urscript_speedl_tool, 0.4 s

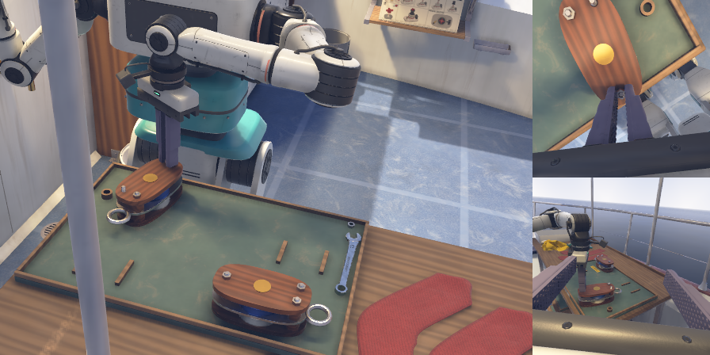R -459 438 1185, 61 7 -79, -79 7 -61, 128. L -141 681 1013, 0 100 -1, -72 0 70, 12. Base. Camera 770, 5 58 82, 100 -8 0

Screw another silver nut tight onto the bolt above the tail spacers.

speedl(in_tool([0.000, 0.000, 0.000, 0.00, 0.00, 0.00]), a=5) # right
rq_move(0) # right
speedl(in_tool([0.000, 0.000, 0.000, -0.01, 0.00, 2.04]), a=5) # left
rq_move(242) # left
set_base([0.000, 0.000, 0.000])
